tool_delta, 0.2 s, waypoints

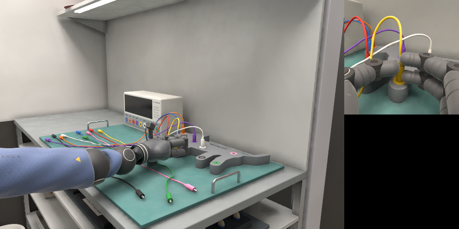R 22 271 921, 59 2 81, 81 0 -59, 1, tips 0 -15 159, 15 7 161, -15 11 161. Base. Camera 1230, 0 19 98, 100 0 0

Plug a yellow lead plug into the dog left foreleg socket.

R499500500501501499512t500493499i500513499m500509499
